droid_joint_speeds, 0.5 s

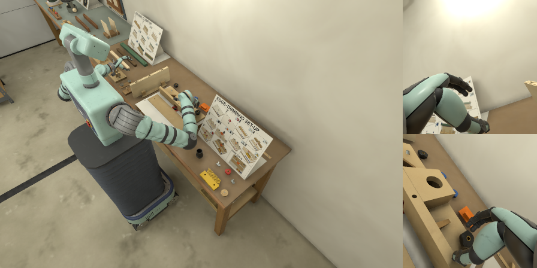R joints 41 35 -49 100 54 -85 72, 491 -100 100, -6 2 -100, 97 23 -5, 48, tips 13 9 104, 20 69 105, 5 70 105. L joints -23 36 22 106 116 -16 -46, 392 492 171, 77 -20 -61, -64 -30 -71, 60, tips 12 -3 104, 18 -76 105, 4 -76 105. Torso joints 327. Base. Camera -147 -907 1182, 40 46 -80, 75 -66 0

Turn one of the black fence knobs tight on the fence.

[0.09, 0.15, -0.05, -0.18, 0.34, 0.55, -1.05, 0.41, 0.000, 0.000, 0.000, 0.000, 0.000, 0.000, 0.000, 0.000, 0.000, 0.00, 0.00, 0.00, 0.00, 0.00, 0.00, 0.00, 0.25, 0.000, 0.000, 0.000, 0.000, 0.000, 0.000, 0.000, 0.000, 0.000, 0.000, 0.000, 0.000, 0.000]
